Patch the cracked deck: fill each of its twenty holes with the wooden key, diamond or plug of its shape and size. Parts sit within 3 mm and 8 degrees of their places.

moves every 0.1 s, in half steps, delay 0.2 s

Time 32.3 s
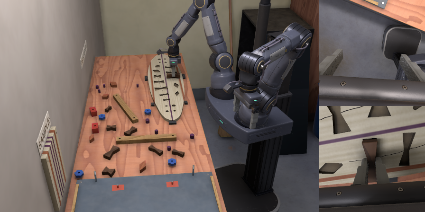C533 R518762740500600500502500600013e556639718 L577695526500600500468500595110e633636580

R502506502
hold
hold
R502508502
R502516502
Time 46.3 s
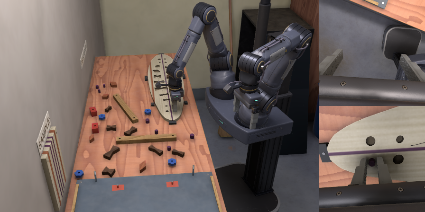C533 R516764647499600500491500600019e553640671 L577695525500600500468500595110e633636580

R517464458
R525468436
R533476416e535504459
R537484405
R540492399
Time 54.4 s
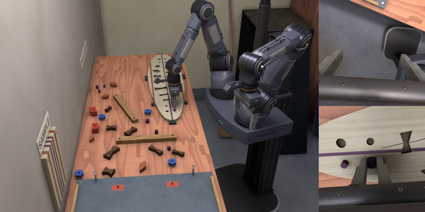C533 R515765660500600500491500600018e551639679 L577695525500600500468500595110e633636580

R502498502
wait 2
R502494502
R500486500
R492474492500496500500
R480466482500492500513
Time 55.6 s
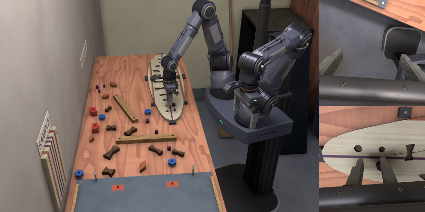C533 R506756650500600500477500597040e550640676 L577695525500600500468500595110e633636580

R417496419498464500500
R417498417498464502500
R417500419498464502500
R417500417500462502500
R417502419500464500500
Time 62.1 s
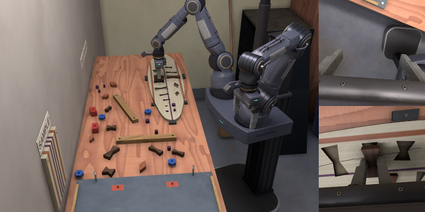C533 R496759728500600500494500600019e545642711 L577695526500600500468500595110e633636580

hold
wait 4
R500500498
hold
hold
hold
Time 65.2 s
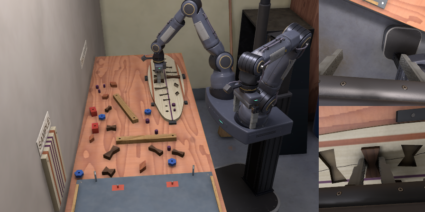C533 R495765727500600500494500600029e541644711 L577695526500600500468500595110e633636580

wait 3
R502494500
R500488500
R492478500500502502500
R480470500500506502528
R456466499500514502500
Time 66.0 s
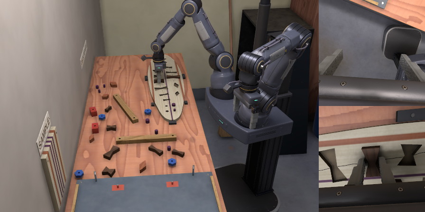C533 R495763727500600500494500600027e542644711 L577695526500600500468500595110e633636580

R432468497500522504500
R408476497500528506500
R398484496502532506500
R392492496502534506500
R392496496502534506500
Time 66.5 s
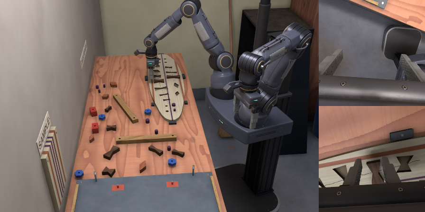C533 R478756727497600500511500599052e535647706 L577695526500600500468500595110e633636580

R392498496502534508500e432554467
R390498496502534508500
R392500496502534508500
R390502496502534508500
R402506499504530506500
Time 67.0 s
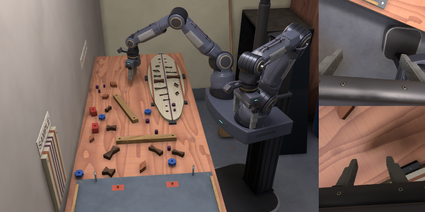C533 R450755725492600504541500591055e518662699 L577695526500600500468500595110e633636580

R412508499504528506500
R434512499502520504500
R456512499502514504500
R478510500
R492504500
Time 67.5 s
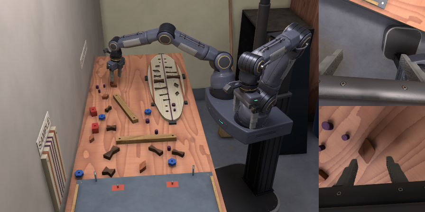C533 R428758725490599508561500579055e506680698 L577695526500600500468500595110e633636580

R500500500500500502500
hold
hold
hold
R502504502
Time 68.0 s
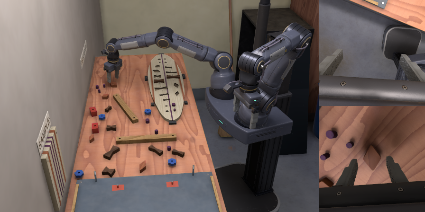C533 R426759724489599509563500578055e505681698 L577695526500600500468500595110e633636580

R502512502500502500500
R502526502
R502536500500502500500
R502530500
R502516500
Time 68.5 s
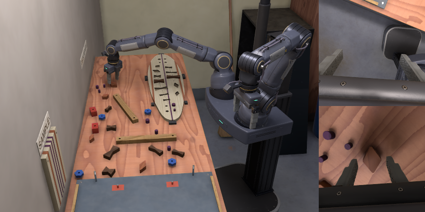C533 R426764725490599509564500577055e504684698 L577695526500600500468500595110e633636580

R502506500
hold
hold
R502498502500500500471
hold
hold
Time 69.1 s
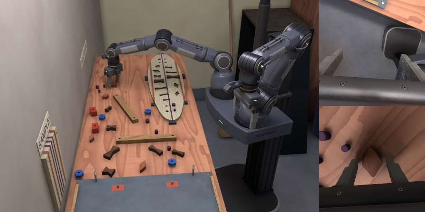C533 R426766724489599509564500577055e504685698 L577695526500600500468500595110e633636580

hold
hold
hold
hold
hold
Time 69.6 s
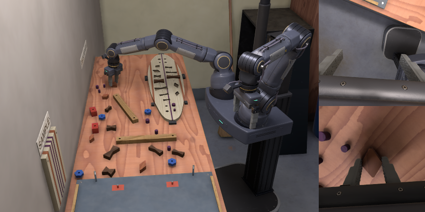C533 R426766725490599509564500577037e504685698 L577695526500600500468500595110e633636580

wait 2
R502494500
R504486500
R510470504
R520456510
R540448523500498500500
R560450533500496500500
R577460545500494500500
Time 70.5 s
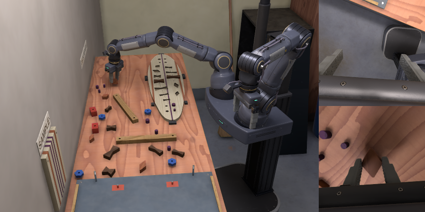C533 R430759727489599509563500577037e507677698 L577695526500600500468500595110e633636580

R587472551500494500500e550430515
R595484557500494500500e552436519
R597490555500494500500
R597496557500494498500
R595498555500494498500
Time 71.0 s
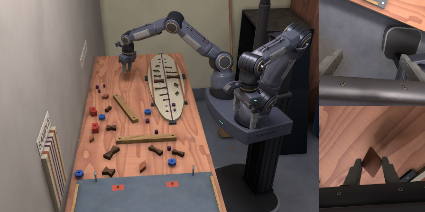C533 R451752740488599508559500581037e521659703 L577695526500600500468500595110e633636580

R595500557500494498500
R595500555500494500500
R597502557500494500500
R595506555500496500500
R583514549500496498500
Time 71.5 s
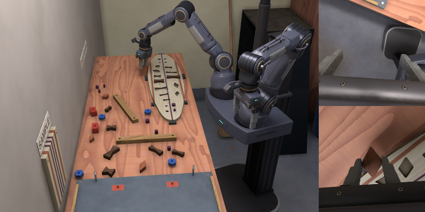C533 R475753754488599508554500584037e534649713 L577695526500600500468500595110e633636580

R567518539500496498500
R548522527
R528522514500498500500
R512516506
R506510502
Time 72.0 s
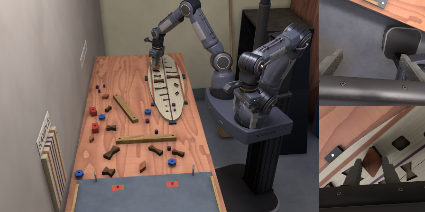C533 R490757763489599507552500585037e540647718 L577695526500600500468500595110e633636580

hold
hold
hold
R502506500
R502512500
R502514500
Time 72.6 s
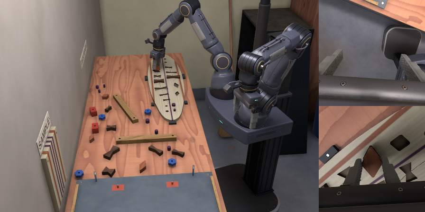C533 R491759764489599507552500585037e539648719 L577695526500600500468500595110e633636580

R500512500
R500514500502500502500
R500514500
R502510500
hold
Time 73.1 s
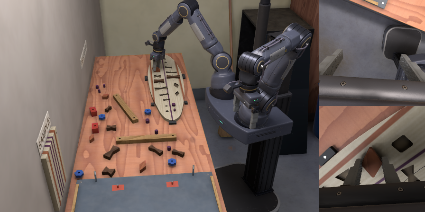C533 R491763764488599508552500585037e537649720 L577695526500600500468500595110e633636580

hold
R502518500
R502526500
R500532502
R500536502
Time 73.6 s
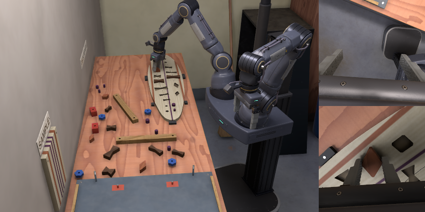C533 R491763764487599509552499585037e537649720 L577695525500600500468500595110e633636580

R498538502 L498498504
R498540502
hold
hold
hold
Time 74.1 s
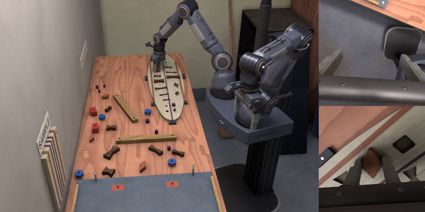C533 R491765764487599508552500585038e535651721 L578695525500600500468500595110e633636580

R500514500
R502502500498500498510
R502498500498500498508
hold
hold
hold
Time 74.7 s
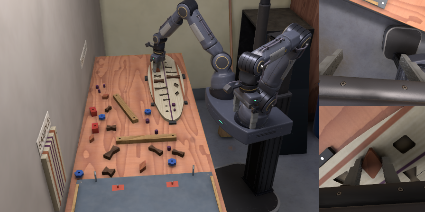C533 R491765764488599508552500585046e536650720 L577695526500600500468500595110e633636580

R502498500
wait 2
R502494500
R502488500
R500480500500500498500
R498474502498500496500
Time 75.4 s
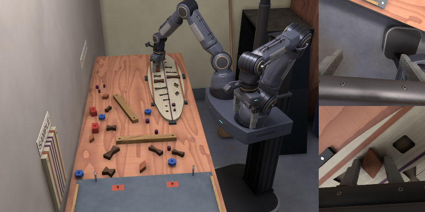C533 R491764764488599507552500585045e537650720 L577695526500600500468500595110e633636580

R496472504494500492500
R496474506492500488460e484508494
R494482506492500486460
R494492504492500488460
R496498504494500492500
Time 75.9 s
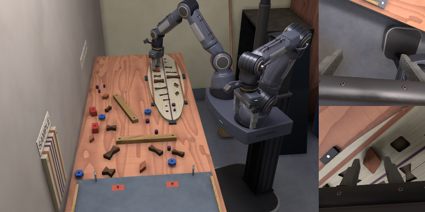C533 R490758765495600504552500585045e535650719 L577695526500600500468500595110e633636580

hold
hold
hold
hold
R502498500500500500468
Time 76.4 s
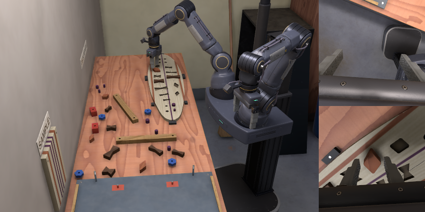C533 R489757765500600500552500586040e533652719 L577695526500600500468500595110e633636580

hold
hold
hold
R502508500
R502514500
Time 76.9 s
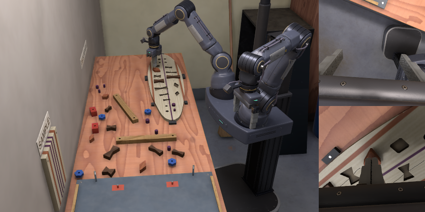C533 R489757765500600500552500586000e533652719 L577695526500600500468500595110e633636580

R502518500
R502514502
R504516500
R502516500
R502522498
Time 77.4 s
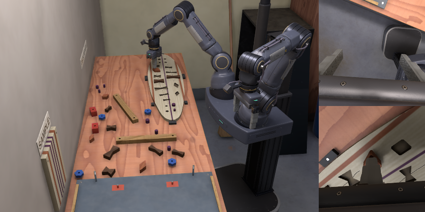C533 R489761765500600500552500586000e531654720 L577695526500600500468500595110e633636580

R504526498498500498500
hold
hold
hold
R506514496
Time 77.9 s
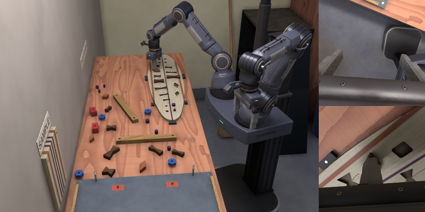C533 R488762765499600500552500586000e530655721 L577695525500600500468500595110e633636580

R504508496
R496492492500500500500
R482478484500498502529
R454466471502492504500
R431466459504490506500
R413474449504488506500
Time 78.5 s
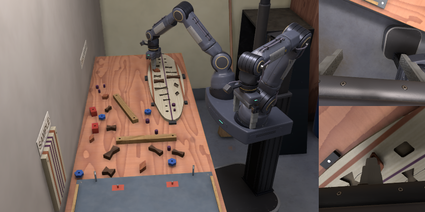C533 R486760763499600500551500586000e530654719 L577695526500600500468500595110e633636580

R403484443504486508500
R399492442504484508500
R401496442504486510500
R399496440504486510500
R399498440504486510500
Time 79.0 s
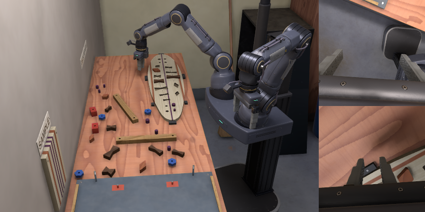C533 R462755750493600504540500592029e523658711 L577695526500600500468500595110e633636580

R397498440502484510500
R397500442502484510500
R399500440502486510500e452560471
R399502440504486510500
R407504445502486510500
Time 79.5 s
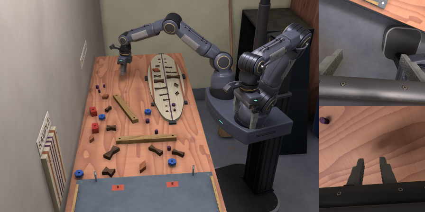C533 R435755735484599505528500596029e512671705 L577695526500600500468500595110e633636580

R417508453502488510500
R437510465502492508500
R458512475500494506500
R478510488
R492506496500498502500
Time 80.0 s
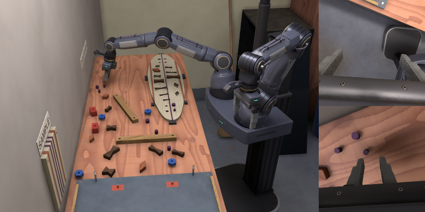C533 R414757722477597505518500598029e503688702 L577695526500600500468500595110e633636580

hold
R502498500
hold
hold
R502504500
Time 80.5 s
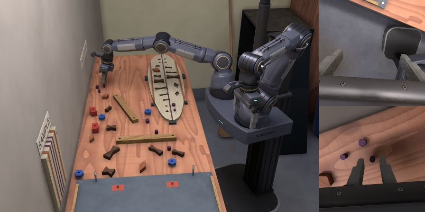C533 R412759721476597504517500599029e502690702 L577695526500600500468500595110e633636580

R502512500
R502526502
R502534502
R502530500
R502516500
hold
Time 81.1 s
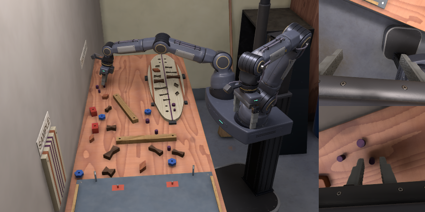C533 R412765721476597504517500599029e501693702 L577695526500600500468500595110e633636580

R504500502
hold
R502498500500502500471
hold
R502498500500500500500
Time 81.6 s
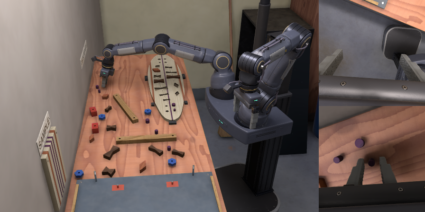C533 R412766721476597504517500599029e501693702 L577695526500600500468500595110e633636580

hold
hold
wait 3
R502492500
R504484502
R512466508
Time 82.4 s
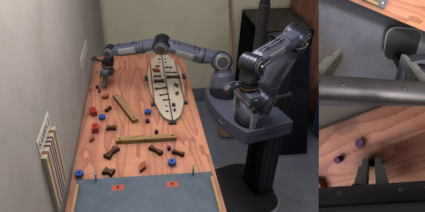C533 R412766721476597504517500599011e501693702 L577695526500600500468500595110e633636580

R524452518
R545446537
R565452553
R583464569
R587478573
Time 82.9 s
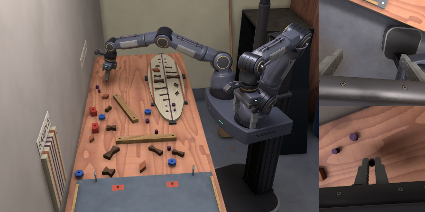C533 R420755728476597504517500599011e507678704 L577695526500600500468500595110e633636580

R593488577
R593494577
R593498579e546456533
R591498577
R591498577
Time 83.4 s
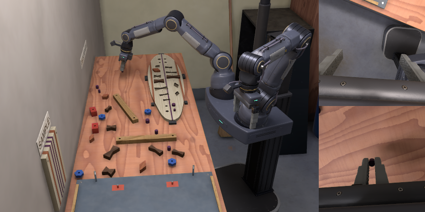C533 R443752748476597504517500599011e520661714 L577695526500600500468500595110e633636580

R591498577
R593498579
R591500575
R591500577
R593500579
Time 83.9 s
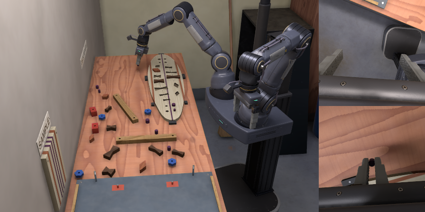C533 R466752768476597504517500599011e532654724 L577695526500600500468500595110e633636580

R591500577
R593504577
R585510571
R575516561
R551520541
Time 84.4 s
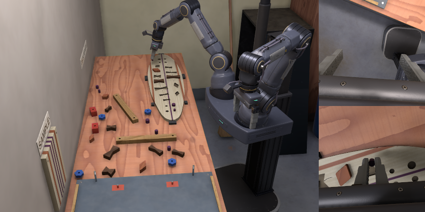C533 R489754788476597504517500599011e541653733 L577695526500600500468500595110e633636580

R534522527
R514520510
R506512502
R502506500
hold
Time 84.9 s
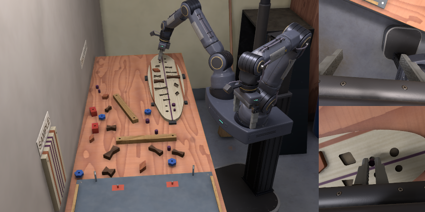C533 R496758794476597504517500599011e542655737 L577695526500600500468500595110e633636580

hold
hold
R502504500
R500510500
R500514500
R500512500
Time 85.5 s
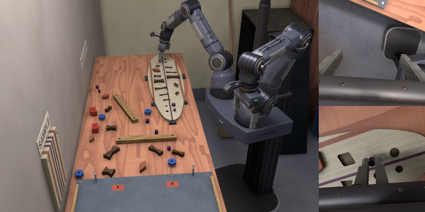C533 R497760794476597504517500599011e541656738 L577695526500600500468500595110e633636580

R502514500
R500516500
R500514500
hold
hold
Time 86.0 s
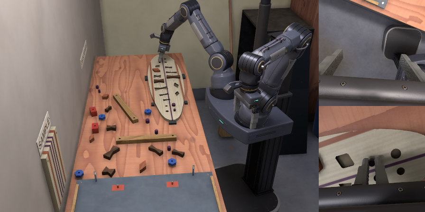C533 R496762794476597504517500599011e541657739 L577695525500600500468500595110e633636580

R502504500
R502496498
hold
hold
R502500500
R502504500
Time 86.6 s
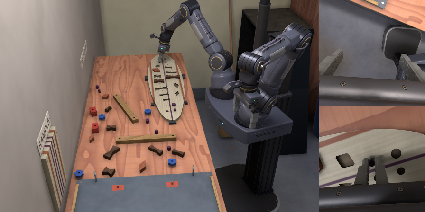C533 R496762794476597504517500599011e541657738 L577695526500600500468500595110e633636580

R500508500
R500510500
hold
hold
hold
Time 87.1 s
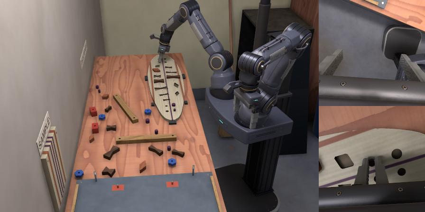C533 R496764794476597504517500599011e540657739 L577695526500600500468500595110e633636580

R500508500
R500514500e488508500
R500516500
R500520500
hold
hold
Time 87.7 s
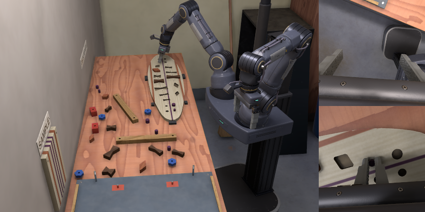C533 R496764794476597504517500599011e539658739 L577695525500600500468500595110e633636580

hold
R502510500
R502500500500500498510
R504498500500500498508
hold
hold
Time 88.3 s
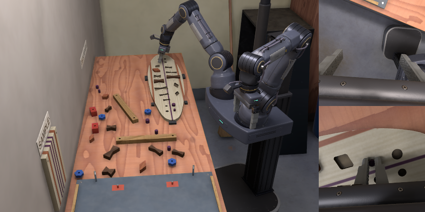C533 R496764794476597504517500599011e539658739 L577695526500600500468500595110e633636580

hold
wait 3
R500492498
R500486498
R492476494
R482468486500500502514
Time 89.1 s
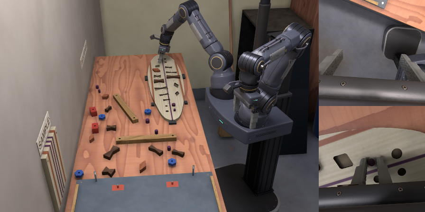C533 R496763794476597504517500599019e540657738 L577695526500600500468500595110e633636580

R462466467
R443470451500500504500
R423478437500500506500
R413484431502500506500
R409492427502500506500
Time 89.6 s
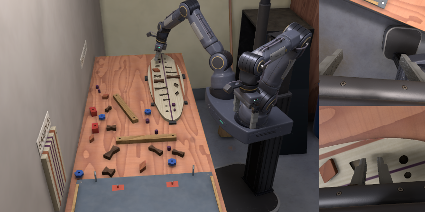C533 R489757788475597504517500599027e540654734 L577695526500600500468500595110e633636580

R411494427502500506500
R411498427500500506500
R413498427500500506500
R411498429500500506500
R411498429502500506500
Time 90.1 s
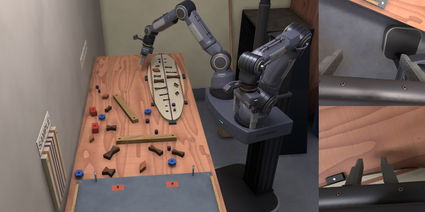C533 R464755768470595505517500598033e531655724 L577695526500600500468500595110e633636580

R411498427502498508500
R413498429
R413496429500500506500e455532453
R413498429500500506500
R411498427502500508500
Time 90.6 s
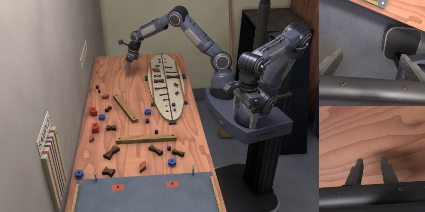C533 R440755749465594506517500599033e520662713 L577695526500600500468500595110e633636580

R411498429502500508500
R411498427500500508500
R415502431500500506500
R417504433500500506500
R427508441502500506500
